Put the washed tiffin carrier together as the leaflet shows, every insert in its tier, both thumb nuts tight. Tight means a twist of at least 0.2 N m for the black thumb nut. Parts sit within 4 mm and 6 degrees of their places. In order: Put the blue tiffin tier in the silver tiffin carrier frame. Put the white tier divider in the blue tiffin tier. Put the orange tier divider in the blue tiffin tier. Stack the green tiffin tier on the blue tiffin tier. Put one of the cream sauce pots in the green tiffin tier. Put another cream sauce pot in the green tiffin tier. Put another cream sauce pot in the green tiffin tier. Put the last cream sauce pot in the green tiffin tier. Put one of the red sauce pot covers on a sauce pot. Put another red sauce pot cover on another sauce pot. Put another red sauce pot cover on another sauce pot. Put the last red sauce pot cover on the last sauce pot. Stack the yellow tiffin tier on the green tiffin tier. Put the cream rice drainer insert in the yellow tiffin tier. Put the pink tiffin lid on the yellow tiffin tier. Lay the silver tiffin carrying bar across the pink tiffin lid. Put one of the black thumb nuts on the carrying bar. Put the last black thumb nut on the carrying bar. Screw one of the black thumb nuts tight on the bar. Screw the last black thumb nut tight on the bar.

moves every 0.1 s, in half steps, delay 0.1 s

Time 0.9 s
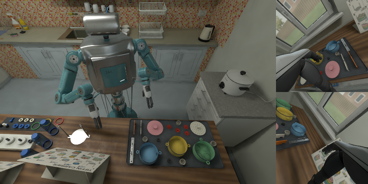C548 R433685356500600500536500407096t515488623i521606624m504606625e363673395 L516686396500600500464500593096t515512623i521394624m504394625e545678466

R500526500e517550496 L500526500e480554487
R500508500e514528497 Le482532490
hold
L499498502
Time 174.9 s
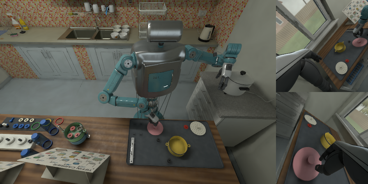C548 R535726370498600499581501441007t515531624i516563625m506543574e447681398 L639646405500600500525500597096t515512623i521394624m504394625e669649472

R611510501501484498500
R611510501501484498500
R609510500500486496500e596510474
R608512502500486496500
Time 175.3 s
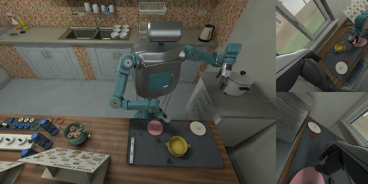C548 R556728370499600499587500450007t515531624i516563625m506543574e463685394 L639646405500600500525500597096t515512623i521394624m504394625e669649472

R609510500500484496500
R611510501499484497500
R609510500499486497500
R609510500500486496500
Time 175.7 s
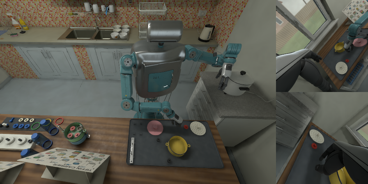C548 R579730370501600499592499460007t515531624i516563625m506543574e484685390 L639646405500600500525500597096t515512623i521394624m504394625e669649472

R598508501500488496500e590474494
R578506501499490497500e573468488
R548504499499494497500e547474488
R520502498
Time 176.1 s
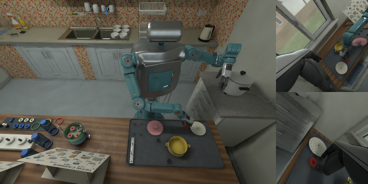C548 R599732371503600499595497468007t515531624i516563625m506543574e503680389 L639646405500600500525500597096t515512623i521394624m504394625e669649472

hold
hold
hold
R499518502500498500500e502496496
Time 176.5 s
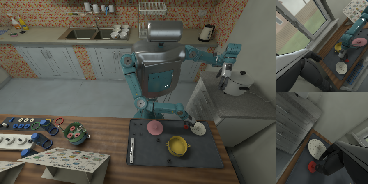C548 R602732371504600499595496469007t515531624i516563625m506543574e506679388 L639646405500600500525500597096t515512623i521394624m504394625e669649472

R498534504e503492493
R499538502e506490492
R499532502e506490492
R500518500
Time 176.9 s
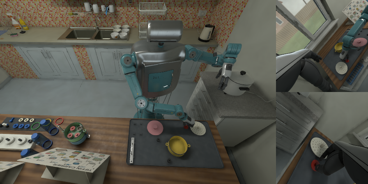C548 R602738371504600499595496470007t515531624i516563625m506543574e506677387 L639646405500600500525500597096t515512623i521394624m504394625e669649472

hold
hold
Rt500503500i500498500
R498504499t500505500i500496500e501496494
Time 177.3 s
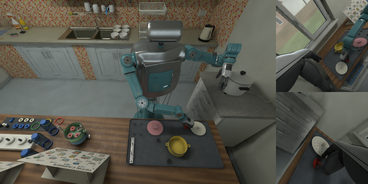C548 R602740371504600499595496470007t515531624i516563625m506543574e507676386 L639646405500600500525500597096t515512623i521394624m504394625e669649472

Ri500501500
Rt500503499i500498499
Rt501505498i501493498m500500498
Rt500508497i501490497m500500497
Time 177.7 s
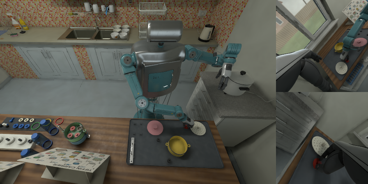C548 R602740371504600499595496470005t515533625i515564625m506543574e507676386 L639646405500600500525500597096t515512623i521394624m504394625e669649472

R500504500m500500497
Rt500508498m500500497
Rm500500497
Rm500500497
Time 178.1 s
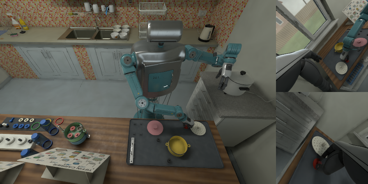C548 R602740371504600499595496470005t515534624i515563625m506543570e507676386 L639646405500600500525500597096t515512623i521394624m504394625e669649472

hold
Rt501504499i501495499
Rt501500500i500501500m500500501
Rt500499500
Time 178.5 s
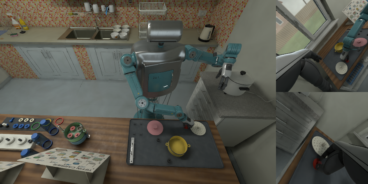C548 R602740371504600499595496470002t515535623i516561625m506543568e507676386 L639646405500600500525500597096t515512623i521394624m504394625e669649472

hold
Rm500500501
hold
Rt500497501i500501500
Rt500496501i500498500m500500505
R497504501499500497500i500495500
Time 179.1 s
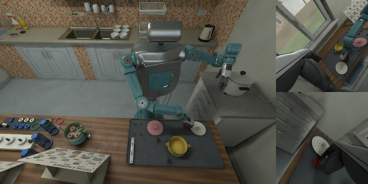C548 R602740371504600499595496470004t515535623i515564625m507543570e507676386 L639646405500600500525500597096t515512623i521394624m504394625e669649472

R497504501498500495500t500497501
Ri501495500
Ri501495500
R498506499t500501500i500498499
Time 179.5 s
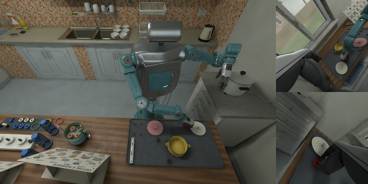C548 R602740371506600498595493470004t515533624i516560626m507543574e505677386 L639646405500600500525500597096t515512623i521394624m504394625e669649472

Rt501505499i501495498m500500498
Rt501509498i501492497m500500497
Rm500500497
Ri501491497m500500497
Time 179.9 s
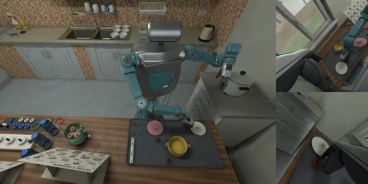C548 R602740371506600498595493470002t515534624i516558625m507544573e505677386 L639646405500600500525500597096t515512623i521394624m504394625e669649472

Rm500500497
Rm500500497
R496492498e496492489
R494468499m500500497e487484479
R476450500500504500500
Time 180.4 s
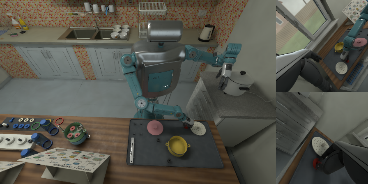C548 R601738371506600498595494470001t515534624i516557625m507544568e504675384 L639646405500600500525500597096t515512623i521394624m504394625e669649472

R439452504500508500500m500500497
R409464504500510500500
R395476506500512500500m500500497
R392484507502514501500
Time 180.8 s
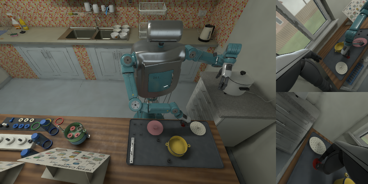C548 R590730372506600497594493466002t515534624i516557625m507544565e492676381 L639646405500600500525500597096t515512623i521394624m504394625e669649472

R390488507502514501500e394500504
R390488507502512501500m500501499e395494506
R389488508500512500500e395490515
R390488507499514502500e396486522
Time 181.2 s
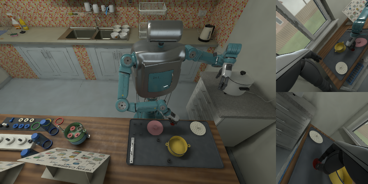C548 R568727373506600497590493457002t515534624i516557625m507544563e470676382 L639646405500600500525500597096t515512623i521394624m504394625e669649472

R390488507501514503500e399478526
R390488507502514501500e399470530
R390488507500514500500
R390488507500512500500
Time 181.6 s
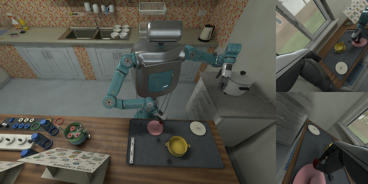C548 R545724374506600497585494448002t515534624i516557625m507545563e448672387 L639646405500600500525500597096t515512623i521394624m504394625e669649472

R392488507501512503500
R392488507501514503500
R392488507500514500500
R390488507500512500500
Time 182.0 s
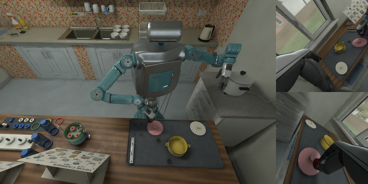C548 R519721376505600496579494439002t515534624i516557625m507545563e423657399 L639646405500600500525500597096t515512623i521394624m504394625e669649472

R390488507500512500500
R391488505500514500500
R390488507502514501500
R390488507501514503500t500508497
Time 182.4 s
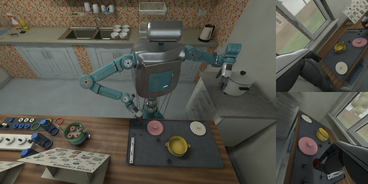C548 R499719377505600496574493433002t515534624i516557625m507545563e413642408 L639646405500600500525500597096t515512623i521394624m504394625e669649472

R390488507499514502500
R391488505500512500500
R391488505500512500500e495422552
R390488507500514500500e492440573
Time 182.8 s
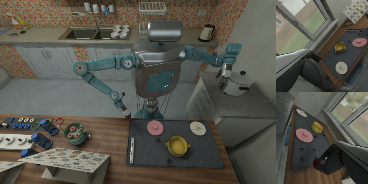C548 R476716378504600495567494426002t515534624i516557625m507545563e408619416 L639646405500600500525500597096t515512623i521394624m504394625e669649472

R390488507500514500500e494464589
R388488508500514500500
R389488508500514500500
R391488509502514501500
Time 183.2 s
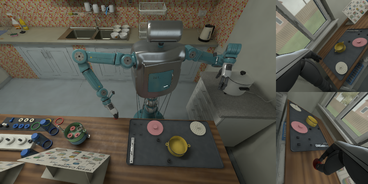C548 R452713379504600495560494420002t515534624i516557625m507545563e407611435 L639646405500600500525500597096t515512623i521394624m504394625e669649472

R392488507502514501500
R391488505500514500500
R391488505500512500500e509524559
R390486507500512500500e508524543
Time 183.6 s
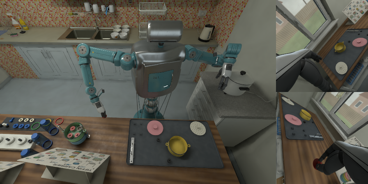C548 R430711381503600495551494414002t515534624i516557625m507545563e408613452 L639646405500600500525500597096t515512623i521394624m504394625e669649472

R390486507500514500500
R391488505499514502500
R391488500499514502500
R398488484500512500500
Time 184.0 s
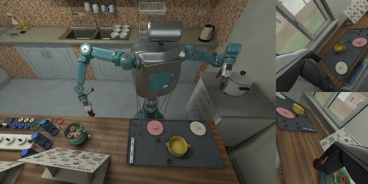C548 R407708382503600494543494410002t515534624i516557625m507545563e409617458 L639646405500600500525500597096t515512623i521394624m504394625e669649472

R407488457500510500500e487526455
R433492429499508502500
R467496407
R492512409
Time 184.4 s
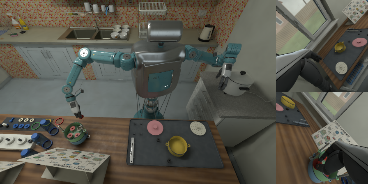C548 R388706374503600494536493407002t515534624i516557625m507545563e407622450 L639646405500600500525500597096t515512623i521394624m504394625e669649472

R498538434
R501552463
R500552485
R499538497t502508498i501493498
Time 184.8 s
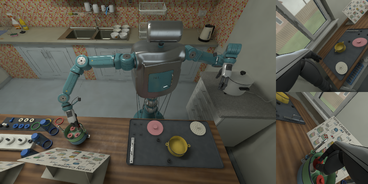C548 R387712360503600494535493407002t515534624i516557625m507545563e406627435 L639646405500600500525500597096t515512623i521394624m504394625e669649472

hold
hold
hold
R498508499508502497500
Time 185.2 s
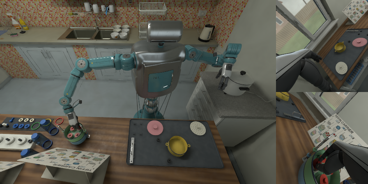C548 R386717360502600494535493407002t515534624i516558625m507545563e406629432 L639646405500600500525500597096t515512623i521394624m504394625e669649472

R495514498515502496500
R495516496512500497500
R496516498505500498500
R500510500
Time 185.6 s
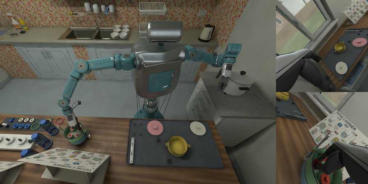C548 R386719359504600501535499406002t515534624i516558625m507545563e406629427 L639646405500600500525500597096t515512623i521394624m504394625e669649472

hold
hold
hold
Rt501504499i501496499
Rt500501500i500501500
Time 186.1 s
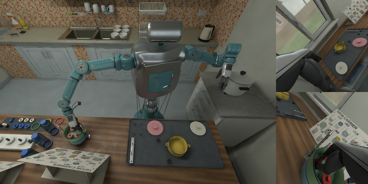C548 R386720359505600501535499406002t515534624i516558625m507545563e406630426 L639646405500600500525500597096t515512623i521394624m504394625e669649472

Rt500499500
Rt500498500i500502500
Rt500498500i500502500
Rt500498500
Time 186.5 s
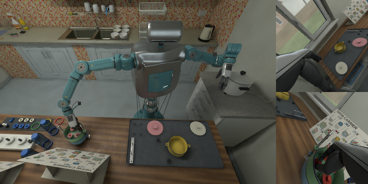C548 R386720359505600501535499406004t515533624i516559625m507545563e406630426 L639646405500600500525500597096t515512623i521394624m504394625e669649472

Rt500499500
Rt500501500i499501500
R500490500t500501500
R500470500
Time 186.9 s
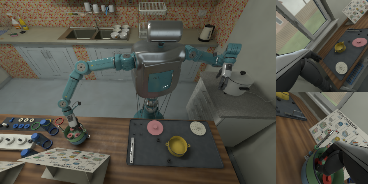C548 R386720359505600501535499406006t515532624i516561625m507545563e406630426 L639646405500600500525500597096t515512623i521394624m504394625e669649472

R499456502i500502500m500499504
R499452502t500499500
R500462500m499499508
R501480498m499500505
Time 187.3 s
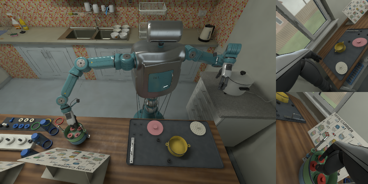C548 R386711360505600501534499406007t515532624i515563625m507544566e406627430 L639646405500600500525500597096t515512623i521394624m504394625e669649472

Rm500501504
Rm500500502
Rm500500502
Rm500500502
Rm500500502
Re501488487
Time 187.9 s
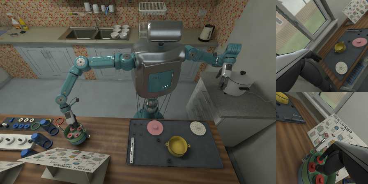C548 R386710360505600501535499406007t515531624i516563625m506544572e406626431 L639646405500600500525500597096t515512623i521394624m504394625e669649472

Re502478481
Re503476479
R500500500
Re502486481
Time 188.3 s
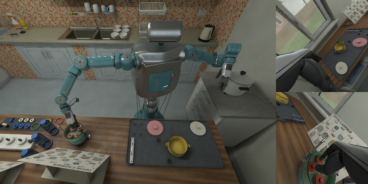C548 R386710360505600501535499406007t515531624i516563625m506544574e406622428 L639646405500600500525500597096t515512623i521394624m504394625e669649472

hold
Re503486484
Re504484482
hold
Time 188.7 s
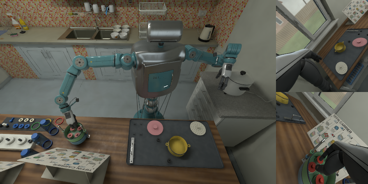C548 R386710360505600501535499406007t515531624i516563625m506544574e407618424 L639646405500600500525500597096t515512623i521394624m504394625e669649472

Re503490484
Re506484481
hold
Re505488483
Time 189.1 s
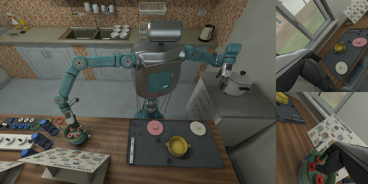C548 R386710360505600501535499406007t515531624i516563625m506544574e407616421 L639646405500600500525500597096t515512623i521394624m504394625e669649472

hold
Re505490478
hold
Re507490479
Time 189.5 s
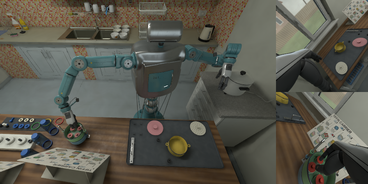C548 R386710359505600501534499406007t515531624i516563625m506544574e408615418 L639646405500600500525500597096t515512623i521394624m504394625e669649472

Re508490477
Re509490475
hold
hold
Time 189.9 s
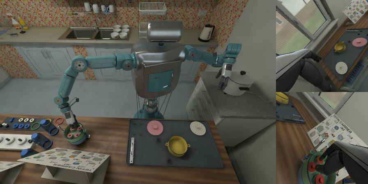C548 R386710360505600501535499406007t515531624i516563625m506544574e410612413 L639646405500600500525500597096t515512623i521394624m504394625e669649472

hold
hold
R498500534t500496500i500503500
R499500567503500499500
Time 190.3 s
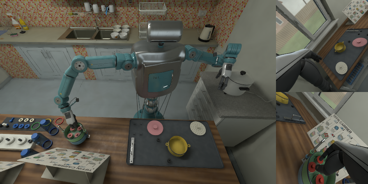C548 R386710360505600501535499406007t515531624i516563625m506544574e410612413 L639646405500600500525500597096t515512623i521394624m504394625e669649472

R517500586
R545502583504502502500e508448517
R575504544505502502500
R597506499505502502500
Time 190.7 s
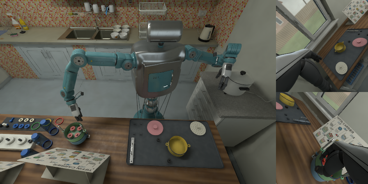C548 R391710377504600503534501406012t515528624i516566625m506544574e410605417 L639646405500600500525500597096t515512623i521394624m504394625e669649472

R605508465505502502500
R603506453506502501500
R603506449506502501500
R603506449505502502500
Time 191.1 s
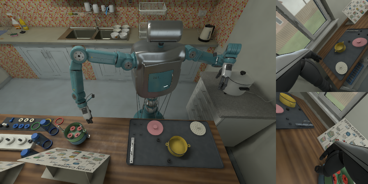C548 R413712370503600507532506405012t515528624i516566625m506544574e412599418 L639646405500600500525500597096t515512623i521394624m504394625e669649472

R603506449505502502500
R601506448505502502500
R601508448505502502500
R601508448505502502500
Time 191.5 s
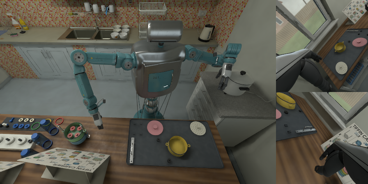C548 R437713358501599512530511405012t515528624i516566625m506544574e410607415 L639646405500600500525500597096t515512623i521394624m504394625e669649472

R601508448
R599508447504502502500
R599506447505502502500
R600506450505502502500
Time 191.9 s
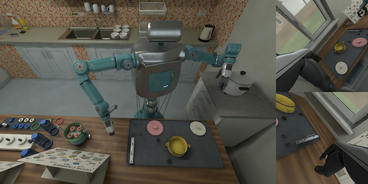C548 R456715349500599515529514405012t515528624i516566625m506544574e409621412 L639646405500600500525500597096t515512623i521394624m504394625e669649472

R600508450505502504500
R601508448505502504500
R601508448505502502500
R602508451505502502500
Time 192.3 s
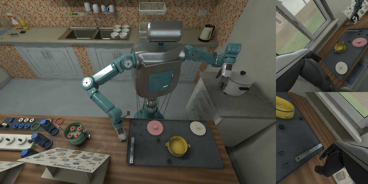C548 R479716337498598520527520406012t515528624i516566625m506544574e421655401 L639646405500600500525500597096t515512623i521394624m504394625e669649472

R604508452505502504500
R605508450505502504500
R603506449503502503500
R601506448504502502500
